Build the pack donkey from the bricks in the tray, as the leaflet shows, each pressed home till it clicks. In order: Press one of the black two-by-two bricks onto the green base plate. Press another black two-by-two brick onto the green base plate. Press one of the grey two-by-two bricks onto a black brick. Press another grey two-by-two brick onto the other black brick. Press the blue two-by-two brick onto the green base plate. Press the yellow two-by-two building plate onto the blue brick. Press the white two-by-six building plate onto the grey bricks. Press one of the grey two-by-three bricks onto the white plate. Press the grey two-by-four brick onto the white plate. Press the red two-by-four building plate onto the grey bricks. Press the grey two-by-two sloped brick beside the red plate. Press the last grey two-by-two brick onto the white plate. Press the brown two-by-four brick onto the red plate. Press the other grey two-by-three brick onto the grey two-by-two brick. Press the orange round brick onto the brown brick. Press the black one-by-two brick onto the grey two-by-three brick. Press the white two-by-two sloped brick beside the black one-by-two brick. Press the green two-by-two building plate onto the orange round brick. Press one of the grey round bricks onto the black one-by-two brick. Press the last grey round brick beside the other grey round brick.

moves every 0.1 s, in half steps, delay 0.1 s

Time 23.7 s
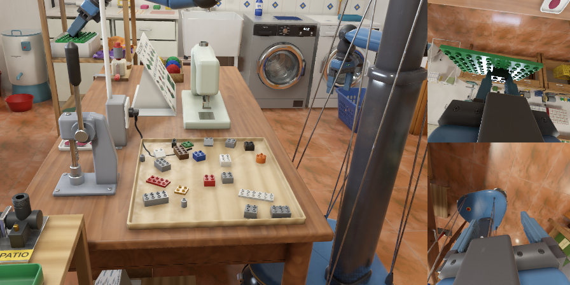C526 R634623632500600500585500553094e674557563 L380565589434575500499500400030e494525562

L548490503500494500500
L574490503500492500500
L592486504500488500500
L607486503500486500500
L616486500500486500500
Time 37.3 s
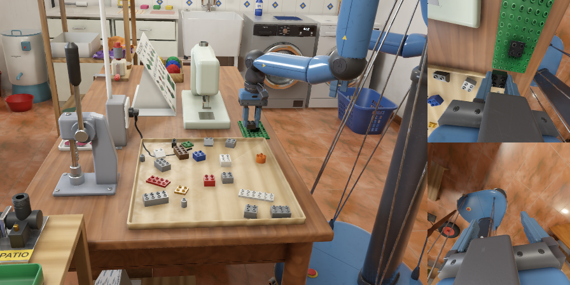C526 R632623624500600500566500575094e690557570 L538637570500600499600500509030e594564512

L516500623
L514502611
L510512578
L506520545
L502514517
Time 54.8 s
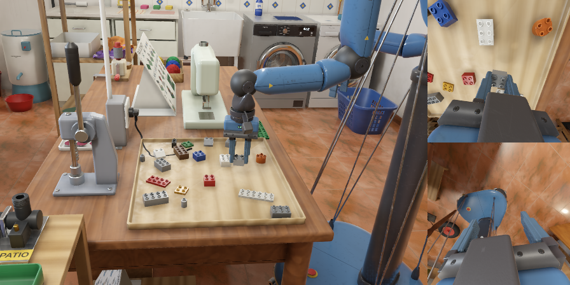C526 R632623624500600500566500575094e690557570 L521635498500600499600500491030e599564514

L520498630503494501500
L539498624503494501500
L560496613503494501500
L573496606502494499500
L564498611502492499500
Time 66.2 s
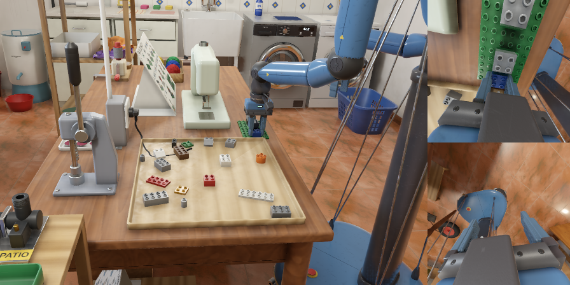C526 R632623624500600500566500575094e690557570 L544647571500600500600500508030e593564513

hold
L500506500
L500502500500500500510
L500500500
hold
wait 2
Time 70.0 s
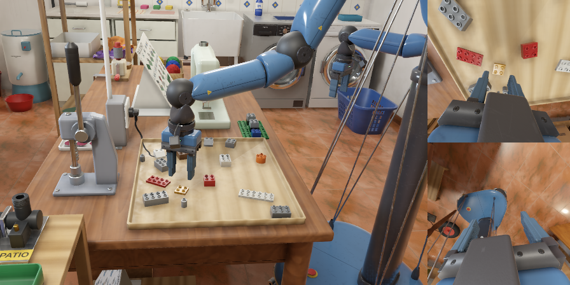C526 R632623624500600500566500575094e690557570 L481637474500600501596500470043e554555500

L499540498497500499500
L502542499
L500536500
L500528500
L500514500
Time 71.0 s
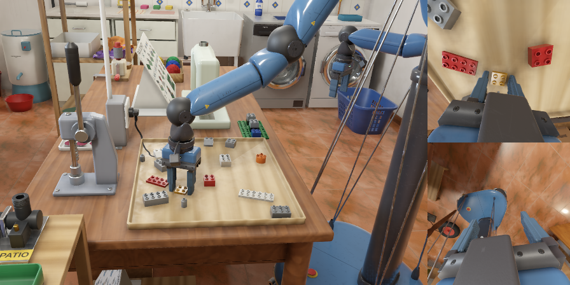C526 R632623624500600500566500575094e690557570 L481649474500600499596499470043e547551497

hold
hold
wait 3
L500476500
L502452504
L519444526500496500500
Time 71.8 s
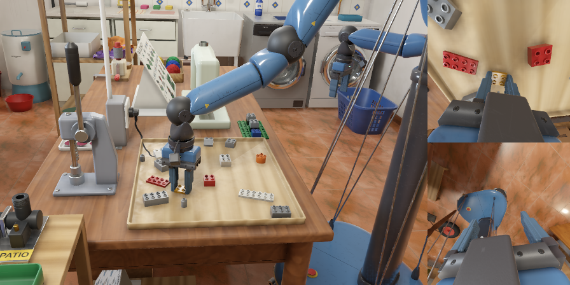C526 R632623624500600500566500575094e690557570 L481648474500600499596499470031e548552498

L535446554500494500500
L551466579500492500500
L561486597502490499500
L567498605502488499500
L566498606502488499500
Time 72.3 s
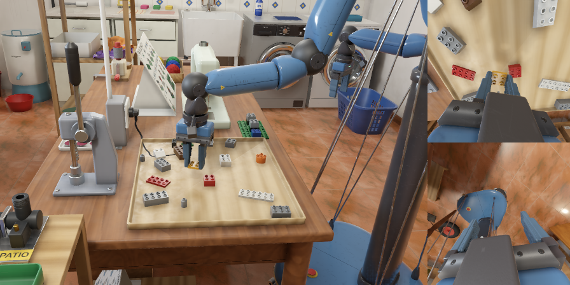C526 R632623624500600500566500575094e690557570 L492636490500600499597500476031e568561508

L567498605502488499500
L567498605502488499500
L567498605502488499500
L566498606502488499500
L565498606502488499500
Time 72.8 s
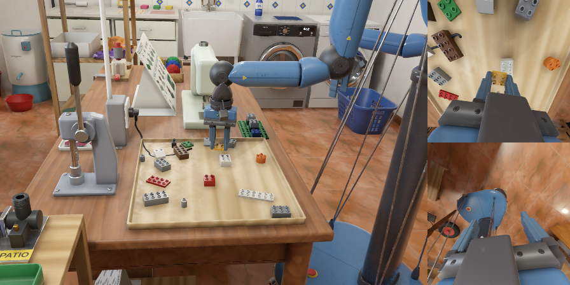C526 R632623624500600500566500575094e690557570 L510635518500600499599500488031e589564513

L567498605502488499500
L567498605502488499500
L566498606502490499500
L565498604502490499500
L565496604502488499500
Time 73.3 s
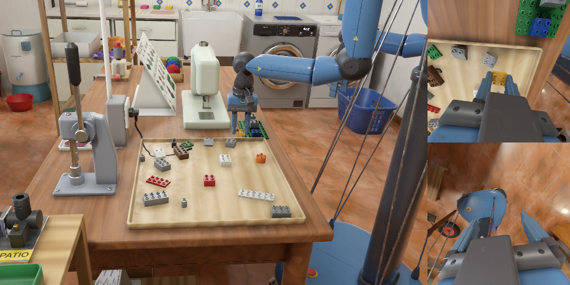C526 R632623624500600500566500575094e690557570 L528634546500600499600500498031e598564510

L563498598502488499500
L555500586502490499500
L537512557502494499500
L519524531502496499500
L508518511
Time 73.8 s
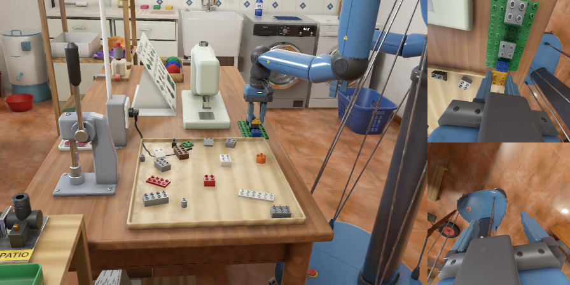C526 R632623624500600500566500575094e690557570 L542634568499600499600501507031e595564510

L502506504502500499500
hold
hold
L501512502
L501524502
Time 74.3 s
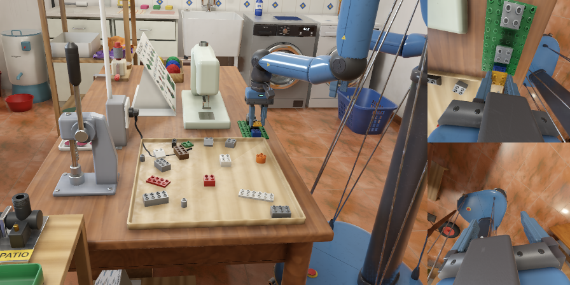C526 R632623624500600500566500575094e690557570 L543637571500600500600500508031e594564511

L500524500
L500518500
L502514499
L500510500
hold
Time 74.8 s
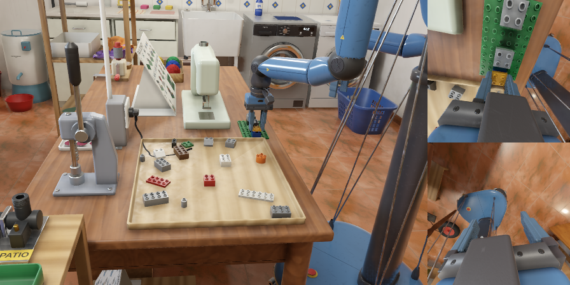C526 R632623624500600500566500575094e690557570 L544643571500600500600500508031e594564512

hold
hold
L499500498
L499498498501502502500
L499500498
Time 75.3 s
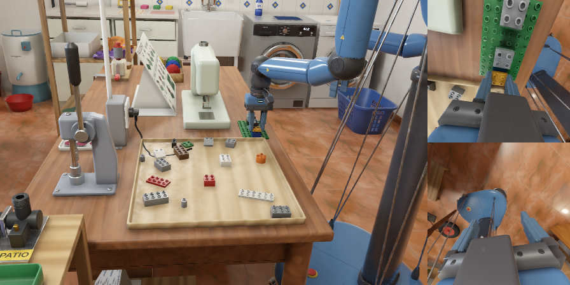C526 R632623624500600500566500575094e690557570 L544643571500600500600500508031e593564512

L502504499
L502508499
L502512499
L502516499
L502518499
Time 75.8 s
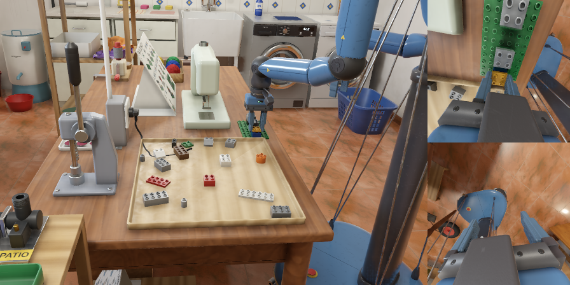C526 R632623624500600500566500575094e690557570 L543643571499600500600501507031e593564512

hold
hold
L502510499
L502502499
L502496499
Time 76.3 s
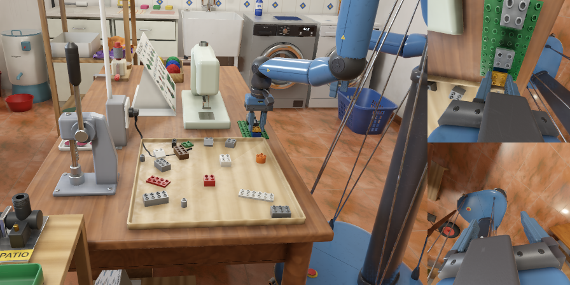C526 R632623624500600500566500575094e690557570 L543643571499600500600501507031e594564512

L502490499
hold
hold
L500498500
hold
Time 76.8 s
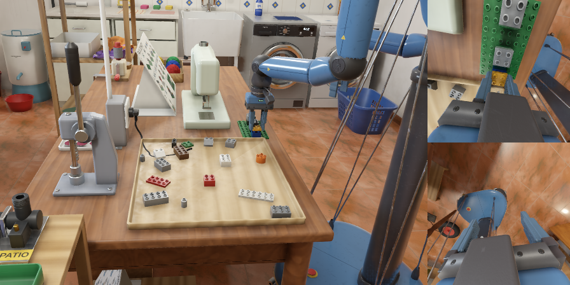C526 R632623624500600500566500575094e690557570 L544642571500600500600500507031e594564511

hold
hold
L500500500
L502502499
L502504499
L500506500
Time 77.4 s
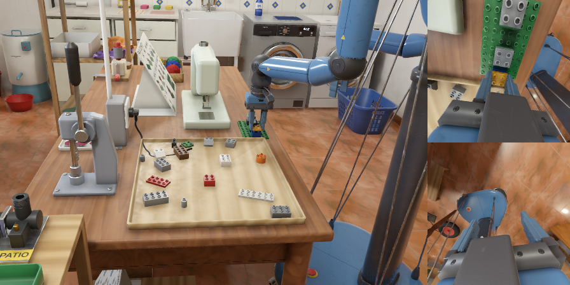C526 R632623624500600500566500575094e690557570 L544642571500600500600500507031e594564511

L500506500
L500508500
L500508500
L500512500
L500516500
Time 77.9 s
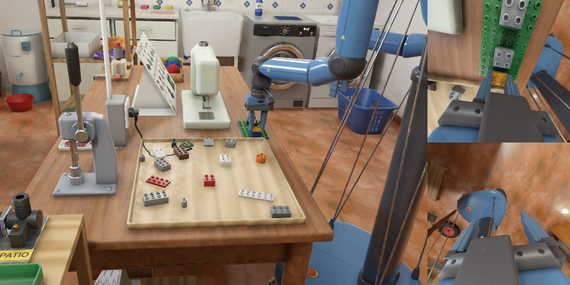C526 R632623624500600500566500575094e690557570 L544643571499600500600501508031e594564512

L501518497
hold
hold
hold
L499506498
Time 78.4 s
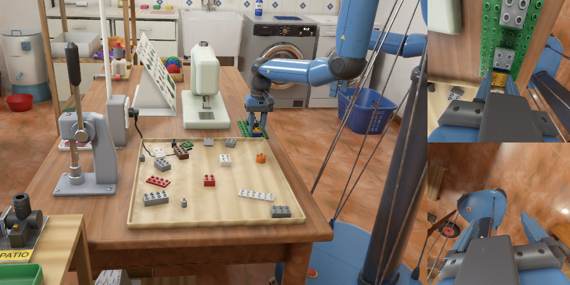C526 R632623624500600500566500575094e690557570 L544644571499600500600501507031e594564512

L500502500
L500504500
L500508500
L501512497
L501516497
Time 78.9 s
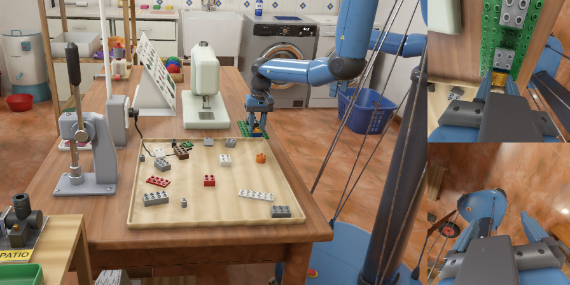C526 R632623624500600500566500575094e690557570 L544644571499600500600501507031e593564512

hold
hold
L501508497
L501500497499500498510
hold
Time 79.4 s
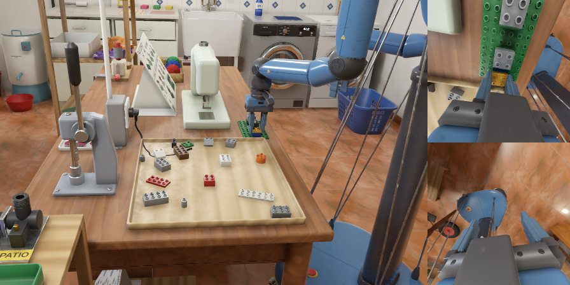C526 R632623624500600500566500575094e690557570 L544644571499600500600501507031e594564512

hold
hold
hold
hold
L498496501
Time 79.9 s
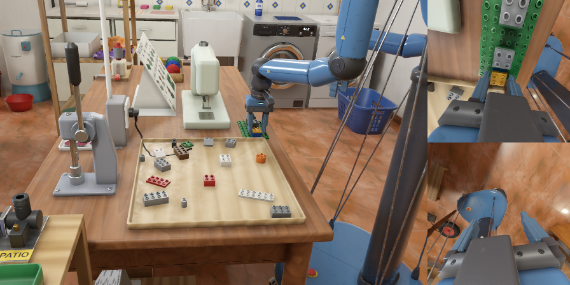C526 R632623624500600500566500575094e690557570 L544644570500600500600500507041e594564512

L499482503
L501470502
L502480499
L502494499
hold
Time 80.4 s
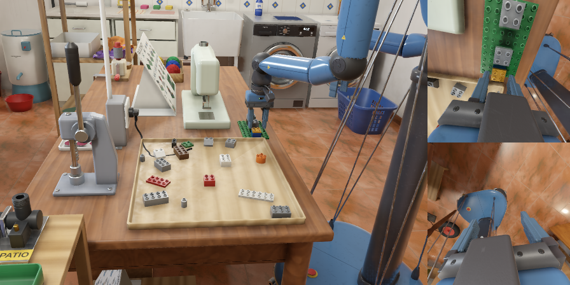C526 R632623624500600500566500575094e690557570 L544640571500600500600500507041e594564511

L498500501500500500460
L498500501
hold
hold
hold
hold
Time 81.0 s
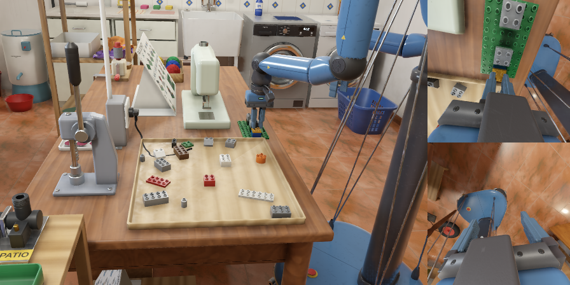C526 R632623624500600500566500575094e690557570 L544640571500600500600500508015e594564511

hold
hold
L500506500
L500510500
L500510500
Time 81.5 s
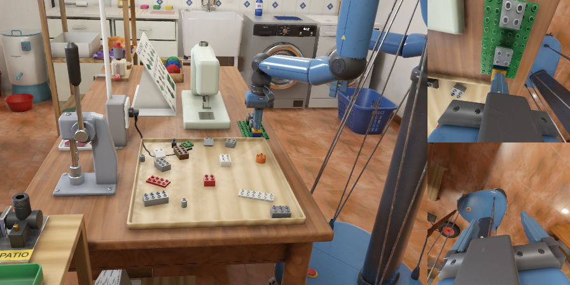C526 R632623624500600500566500575094e690557570 L544641571500600500600500507000e594564511

L500508500
L500508500
L500512500
hold
hold
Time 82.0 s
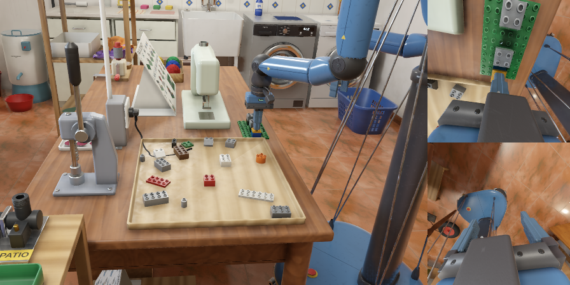C526 R632623624500600500566500575094e690557570 L544641571500600500600500508000e594564512

L500504500
L500500500
L500498500
L500494500
L502474499
L502454490500496500540
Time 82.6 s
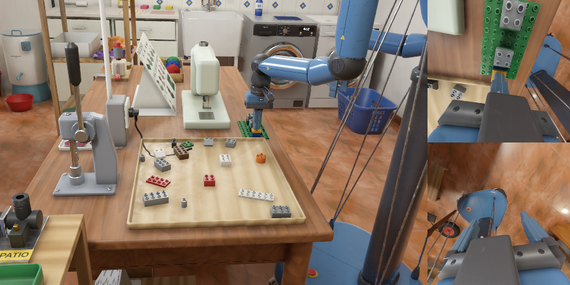C526 R632623624500600500566500575094e690557570 L543641571500600500600500507000e594564511

L495456453500484500540
L491470412500470500540
L489486386500460500540
L482498378500456500533
L456502388500456500500
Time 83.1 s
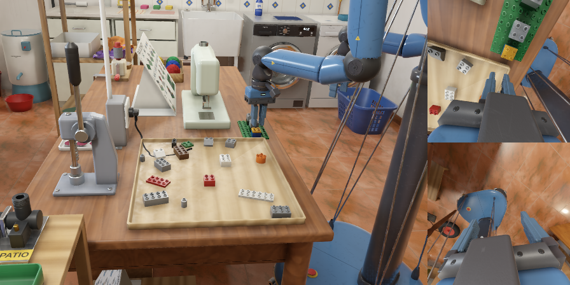C526 R632623624500600500566500575094e690557570 L542632555500600500596500527024e603563504

L430502399498458501500
L420504402497460499500
L426504396497462499500
L445502384498464501500
L467502375498464501500
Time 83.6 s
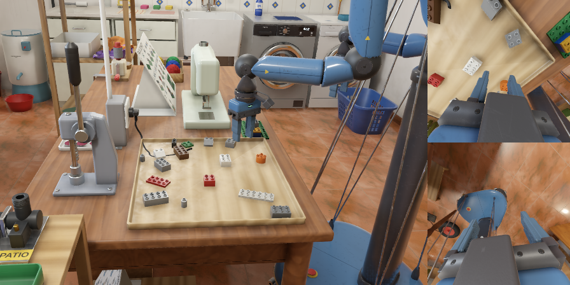C526 R632623624500600500566500575094e690557570 L525632526501600501579499561043e603564511

L488502371498462501500
L505502370496462502500
L525502373496460500500
L540502379497456499500
L547502389497456499500
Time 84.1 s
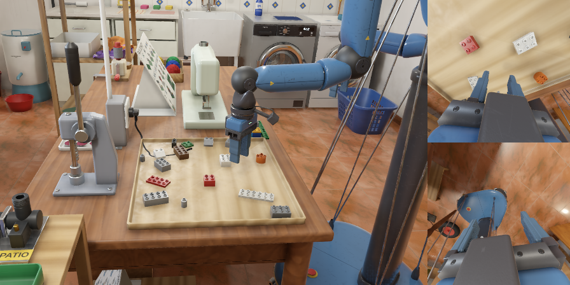C526 R632623624500600500566500575094e690557569 L523633492500600501553499585043e599564515

L548504404497460499500
L537514433497470499500
L520522462498484501500
L508516482498494501500
L502504495499498498500
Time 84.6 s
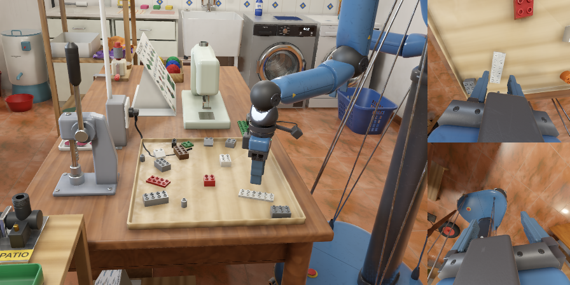C526 R632623624500600500566500575094e690557570 L533636471499600501525500597043e597564517

hold
hold
L502516499
L503534501
L500542500498498501500
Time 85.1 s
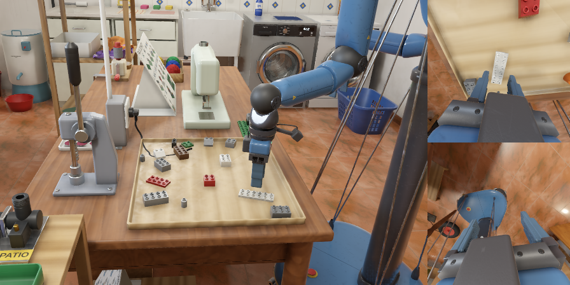C526 R632623624500600500566500575094e690557570 L533638470500600500524500597043e596564516

L500542500
L500536500500500500500
L500528500
L500516500
hold
